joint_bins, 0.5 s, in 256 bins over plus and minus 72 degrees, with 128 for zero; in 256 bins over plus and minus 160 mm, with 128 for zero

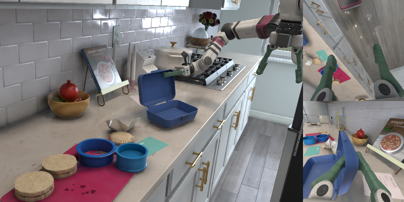R joints -43 74 105 113 36 156, 328 -613 177, 92 -36 -14, -38 -91 -18, 4. L joints 93 -2 28 -161 114 -152, 537 -42 332, 0 0 -100, 0 100 0, 100. Torso joints 914. Camera 1454 199 518, -75 -58 -33, -63 77 8

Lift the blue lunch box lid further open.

131 122 126 125 124 126 1 128 128 128 128 128 128 255 128
